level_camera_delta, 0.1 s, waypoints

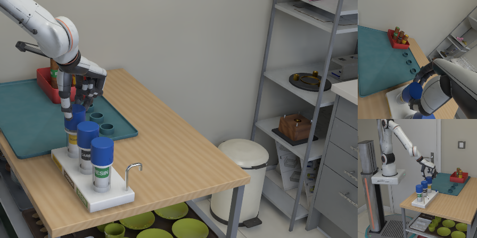R -231 732 1444, -2 100 1, 35 0 94, 49, tips 20 30 176, 34 101 178, 8 100 177, -14 61 79, -31 60 72. Base. Camera 915, 4 46 89, 100 -8 0

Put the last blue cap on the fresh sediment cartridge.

R496500500500549498485t505532492i498483496m500484495r500500500l501500500 B500500500
